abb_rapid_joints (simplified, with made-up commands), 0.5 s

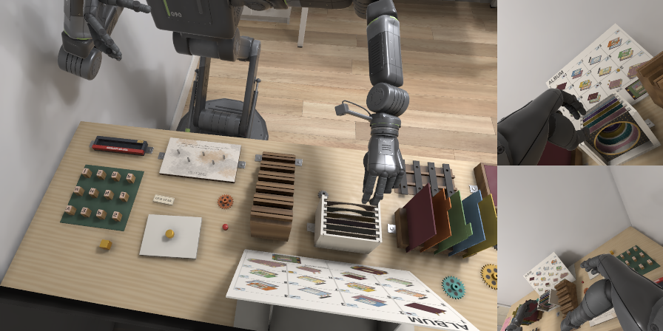R joints 79 4 -22 124 43 -111 119, 427 28 402, 21 92 -32, 93 -29 -22, 96, tips 15 -12 123, 21 106 124, 4 106 125, -13 107 122, -28 104 102. L joints -30 107 16 75 137 -11 -30, 579 610 152, 48 4 -87, -87 -7 -48, 23, tips 15 -31 124, 24 -69 125, 6 -68 126, -10 -40 66, -22 -39 60. Torso joints 246. Base. Camera 947 431 860, -47 -14 -87, -23 97 -3
T_ROB_R: MoveAbsJ [78.6,4.4,-22.5,123.8,43.4,-110.6,119.1], v10, fine, tool0;
T_ROB_R: g_MoveTo 96.0;
T_ROB_R: Set_thumb [14.9,-12.1,123.0];
T_ROB_R: Set_index [21.1,105.7,124.2];
T_ROB_R: Set_middle [3.9,106.3,125.3];
T_ROB_R: Set_ring [-12.6,106.7,121.6];
T_ROB_R: Set_little [-28.1,104.4,102.2];
T_ROB_L: MoveAbsJ [-29.7,106.6,16.0,74.9,137.4,-10.6,-30.5], v10, fine, tool0;
T_ROB_L: g_MoveTo 22.8;
T_ROB_L: Set_thumb [15.4,-30.6,123.8];
T_ROB_L: Set_index [24.0,-68.5,125.3];
T_ROB_L: Set_middle [6.2,-68.4,125.7];
T_ROB_L: Set_ring [-9.8,-40.0,66.4];
T_ROB_L: Set_little [-21.7,-39.5,60.3];
Set_torso [246.2];
Set_base [0.0,0.0,0.0];

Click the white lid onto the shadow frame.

T_ROB_R: MoveAbsJ [78.7,4.4,-22.4,123.8,43.4,-110.7,119.2], v10, fine, tool0;
T_ROB_R: Set_thumb [14.9,-12.0,123.1];
T_ROB_L: MoveAbsJ [-25.2,105.5,13.2,76.3,135.7,-12.7,-30.1], v40, fine, tool0;
T_ROB_L: g_MoveTo 25.7;
T_ROB_L: Set_thumb [15.4,-26.6,124.8];
T_ROB_L: Set_index [24.2,-67.9,125.2];
T_ROB_L: Set_middle [6.2,-67.7,125.6];
T_ROB_L: Set_ring [-9.5,-40.0,66.9];
T_ROB_L: Set_little [-21.5,-39.5,60.2];
Set_base [0.1,0.0,0.0];
